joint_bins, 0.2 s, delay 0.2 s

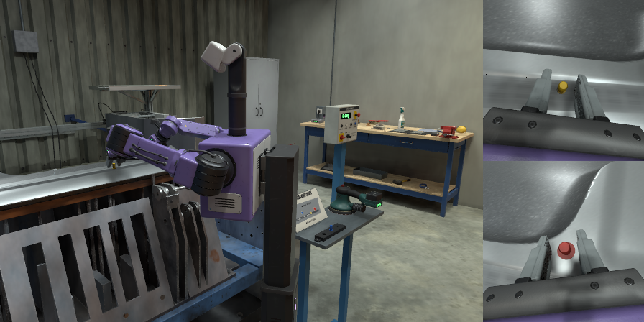R joints 73 73 118 113 27 86 28, 601 -369 362, 72 -17 -67, -23 -97 0, 39. L joints 108 -2 73 65 69 48 32, 651 -167 353, 61 -44 -66, -58 -81 0, 35. Torso joints 832. Base. Camera -261 1161 710, 24 -94 -22, -97 -25 0

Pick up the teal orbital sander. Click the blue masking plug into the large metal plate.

138 132 130 131 133 139 121 118 143 147 129 157 125 136 139 116 128 128 128 128
